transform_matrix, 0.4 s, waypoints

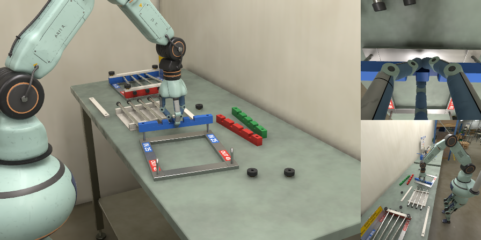R 497 75 67, -1 -1 -100, 69 -72 0, 11, tips 0 -5 146, 6 5 146, -25 15 146. Base. Camera -178 -1165 623, 46 81 -37, 86 -50 -4
matrix: 0.720 0.694 -0.007 0.497 0.694 -0.720 -0.010 0.075 -0.012 0.002 -1.000 0.067; gripper: 0.011; thumb: 0.000 -0.005 0.146; index: 0.006 0.005 0.146; middle: -0.025 0.015 0.146
base: 0.000 0.000 0.000

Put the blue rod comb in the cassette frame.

matrix: 0.720 0.694 -0.007 0.497 0.694 -0.720 -0.010 0.075 -0.012 0.002 -1.000 0.059; gripper: 0.000; thumb: 0.000 0.005 0.140; index: -0.005 -0.003 0.138; middle: -0.013 0.007 0.141
